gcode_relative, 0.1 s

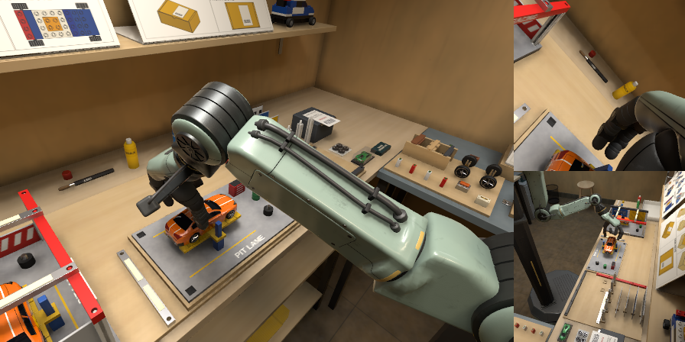R 418 -246 924, -16 -16 -97, 70 -71 0, 71, tips 19 11 148, 30 101 150, 8 101 150, -13 49 80. Base. Camera 326 148 1292, -6 -82 -57, -100 2 8

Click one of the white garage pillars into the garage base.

G91 G1 X0.1 Y0.0 Z5.1 A0.0 B0.0 C0.0 S71.4
